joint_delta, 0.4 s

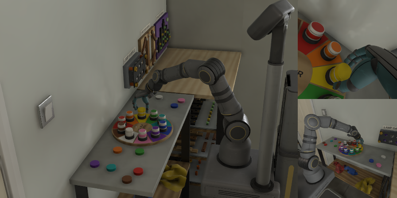R joints -10 19 -40 103 35 29 -34, 526 -177 60, 1 -1 -100, 96 -28 1, 49, tips 12 9 105, 18 70 105, 3 70 105. Torso joints 447. Base. Camera -4 1459 952, 26 -86 -44, -96 -27 -4

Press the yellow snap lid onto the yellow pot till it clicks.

R477495471479478533526478t500512500i499488500m500488500 B500500500
